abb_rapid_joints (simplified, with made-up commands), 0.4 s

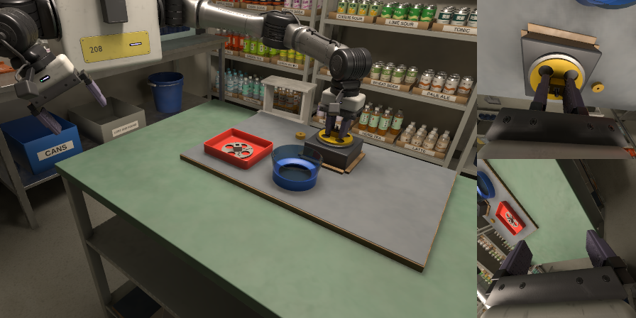R joints 82 69 -76 130 92 -70 79, 421 -235 203, 20 39 -90, -26 -86 -44, 94. L joints 82 32 -85 55 84 -87 123, 682 315 98, 0 0 -100, -98 -19 0, 26. Torso joints 378. Base. Camera 1090 -397 468, -64 57 -51, 66 75 2
T_ROB_R: MoveAbsJ [81.6,68.6,-76.0,130.5,92.1,-70.4,79.3], v10, fine, tool0;
T_ROB_R: g_MoveTo 94.0;
T_ROB_L: MoveAbsJ [82.1,32.4,-85.0,54.7,84.3,-86.7,123.1], v10, fine, tool0;
T_ROB_L: g_MoveTo 26.3;
Set_torso [377.8];
Set_base [0.0,0.0,0.0];

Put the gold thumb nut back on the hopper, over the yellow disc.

T_ROB_L: MoveAbsJ [82.5,32.5,-84.9,54.9,84.3,-87.3,123.2], v20, fine, tool0;
T_ROB_L: g_MoveTo 38.1;
Set_base [0.0,-0.1,0.0];
